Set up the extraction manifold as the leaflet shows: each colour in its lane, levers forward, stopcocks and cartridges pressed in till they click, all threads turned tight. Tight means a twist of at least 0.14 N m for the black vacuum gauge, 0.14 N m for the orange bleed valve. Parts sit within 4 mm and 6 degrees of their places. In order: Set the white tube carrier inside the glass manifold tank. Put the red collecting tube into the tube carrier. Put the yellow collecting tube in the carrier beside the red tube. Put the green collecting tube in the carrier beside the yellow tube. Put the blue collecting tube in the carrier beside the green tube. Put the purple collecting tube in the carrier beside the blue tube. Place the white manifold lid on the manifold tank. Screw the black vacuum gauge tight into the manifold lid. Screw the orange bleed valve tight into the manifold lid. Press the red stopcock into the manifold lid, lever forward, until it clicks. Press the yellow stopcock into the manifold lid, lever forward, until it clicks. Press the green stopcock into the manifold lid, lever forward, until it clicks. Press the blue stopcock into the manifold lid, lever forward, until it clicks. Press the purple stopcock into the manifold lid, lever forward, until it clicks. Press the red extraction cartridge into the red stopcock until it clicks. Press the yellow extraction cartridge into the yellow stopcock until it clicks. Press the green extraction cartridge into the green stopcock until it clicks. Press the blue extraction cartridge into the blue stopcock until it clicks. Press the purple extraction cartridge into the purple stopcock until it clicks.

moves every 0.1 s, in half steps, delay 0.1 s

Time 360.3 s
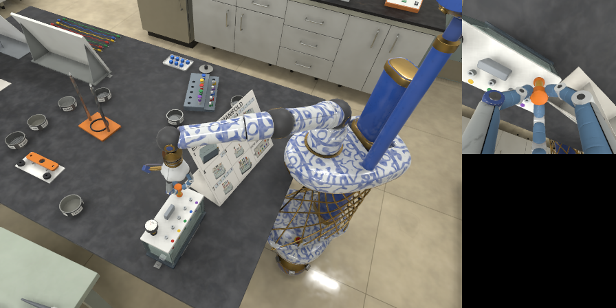C551 R461733398501600500559500581021t500482646i516509646m484509646e541666415

R502498500500532502500t500499500i501500500m500501500
R500500500500506500500i501501500m499501500
R498500500500486500500t500499499i501501499m498500499
R500500502500446500500t500498499i501501499m498500499e500500498
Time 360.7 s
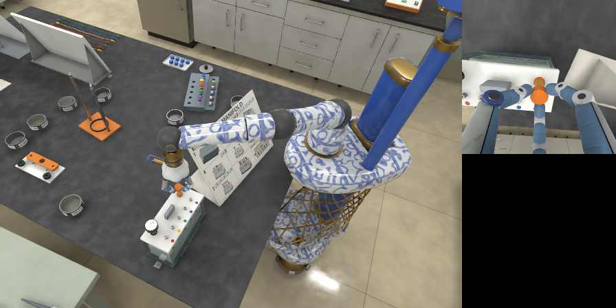C551 R461733398500600500575500566025t500480647i519510647m483511647e541666414

R500500502500404500500t500497500i502501500m498501500
R500500500502384500500i502501500
R500498500502382500500m498501500
R500498500500382500500t500499500i501501500
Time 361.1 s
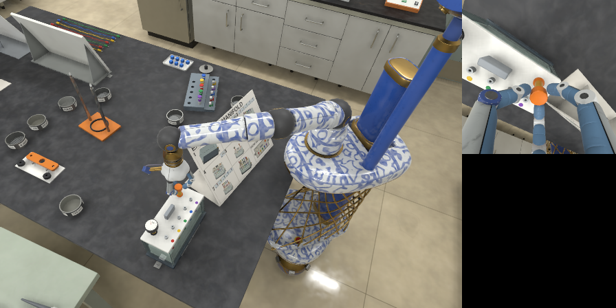C551 R461733399500600500515500599030t500477646i520511646m481512646e541665416

R500498500500382500500m499500500
R500500500500382500500
R502500500500382500500e499494504
R500498502502382500500
